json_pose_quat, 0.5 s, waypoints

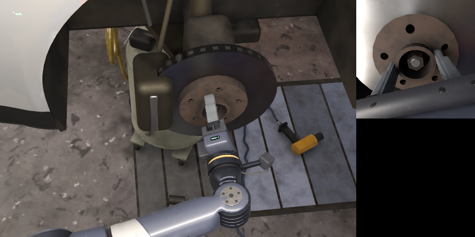R 520 324 1500, 1 100 0, 32 0 -95, 65. Camera 359 -324 2355, 8 59 -80, 99 -11 2
{"arm": {"position": [0.520, 0.324, 1.500], "rotation": [0.698, -0.697, -0.114, -0.118], "gripper": 0.065}}

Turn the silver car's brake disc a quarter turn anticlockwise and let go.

{"arm": {"position": [0.520, 0.331, 1.501], "rotation": [0.670, -0.671, -0.224, -0.226], "gripper": 0.055}}
